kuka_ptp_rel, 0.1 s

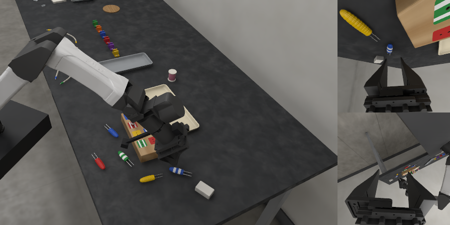R joints 30 -19 141 21 60 9, 251 -87 129, 21 69 -69, -57 66 49, 75. L joints -15 43 80 16 93 4, 603 450 54, 61 22 -76, -34 94 0, 36. Camera 750 -98 780, -22 69 -69, 92 38 8

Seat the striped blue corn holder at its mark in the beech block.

L: PTP_REL {A1 0.12, A2 1.14, A3 -1.74, A4 0.74, A5 -0.34, A6 -0.18}
L: GRIP(35.6)
